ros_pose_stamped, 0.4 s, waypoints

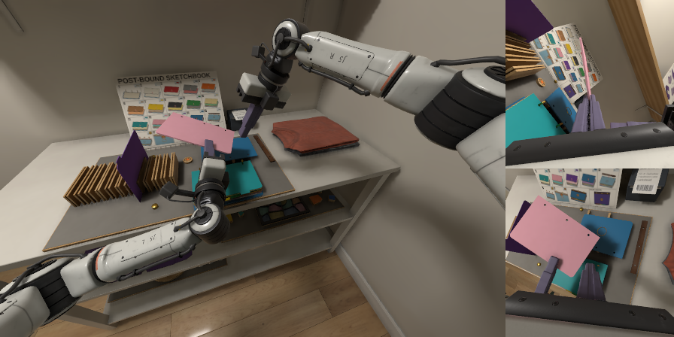R 626 -11 177, 20 40 -89, 37 -87 -31, 0. L 590 96 157, 99 13 5, 0 -34 94, 3. Base. Camera 154 -6 438, 75 -5 -66, -7 -100 0
right_pose: {position: {x: 0.6257, y: -0.0113, z: 0.1770}, orientation: {x: -0.958, y: -0.169, z: -0.137, w: 0.184}}
right_gripper: {position: 0.0000}
left_pose: {position: {x: 0.5899, y: 0.0960, z: 0.1572}, orientation: {x: 0.538, y: 0.433, z: 0.618, w: 0.375}}
left_gripper: {position: 0.0032}
base: {forward: 0.0000, left: 0.0000, turn_left: 0.000}

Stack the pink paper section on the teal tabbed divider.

right_pose: {position: {x: 0.6255, y: -0.0113, z: 0.1768}, orientation: {x: -0.958, y: -0.169, z: -0.137, w: 0.185}}
right_gripper: {position: 0.0002}
left_pose: {position: {x: 0.5372, y: 0.0326, z: 0.1164}, orientation: {x: 0.455, y: 0.558, z: 0.593, w: 0.361}}
left_gripper: {position: 0.0000}
base: {forward: 0.0001, left: 0.0000, turn_left: 0.000}
